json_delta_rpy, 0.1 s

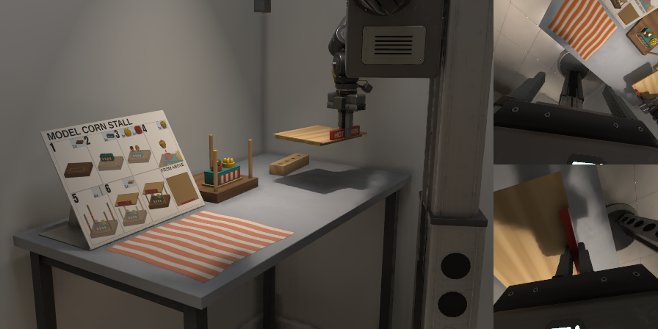R 122 -476 179, 0 0 -100, -80 60 0, 12. L 311 57 545, 0 0 -100, 0 -100 0, 110. Base. Camera 144 1375 519, 15 -96 -23, -99 -15 0

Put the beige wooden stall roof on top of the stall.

{"right": {"position": {"x": 20.9, "y": 8.0, "z": 4.4}, "rotation": {"roll": 0.2, "pitch": 0.0, "yaw": 0.8}, "grip": 0.00}}
